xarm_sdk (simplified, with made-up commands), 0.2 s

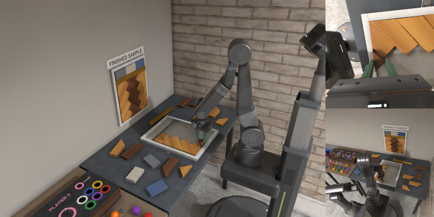R 333 22 58, 0 -1 -100, 100 -2 0, 34. Base. Camera -152 1126 946, 49 -72 -49, -84 -54 -5
arm.set_servo_cartesian([332.6, 21.9, 57.8, 179.7, 0.3, 89.1])
arm.set_gripper_position(260)
base.move(0.0, 0.0, 0.0)

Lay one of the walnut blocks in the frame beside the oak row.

arm.set_servo_cartesian([332.6, 21.1, 47.0, 178.9, 0.2, 89.1])
arm.set_gripper_position(226)
